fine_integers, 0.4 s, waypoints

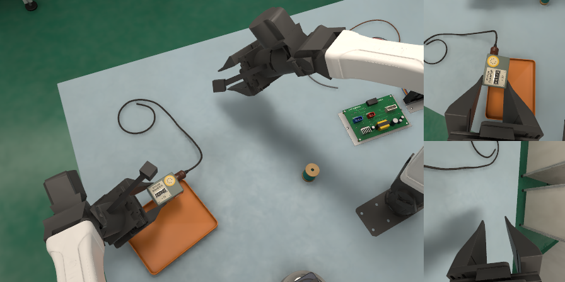R 455 -88 907, 55 22 -81, 81 8 57, 42. L 303 161 882, 16 -56 -81, -99 -9 -14, 44. Camera 52 183 1691, 34 -20 -92, -49 -87 1
45464,-8815,90675,17862,20798,7954,4167,30332,16055,88223,19706,-18853,7601,4444

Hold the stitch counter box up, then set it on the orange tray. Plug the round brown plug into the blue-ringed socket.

44448,-9006,90675,18776,22108,6428,4167,26270,17610,87568,19490,-17731,6167,3444
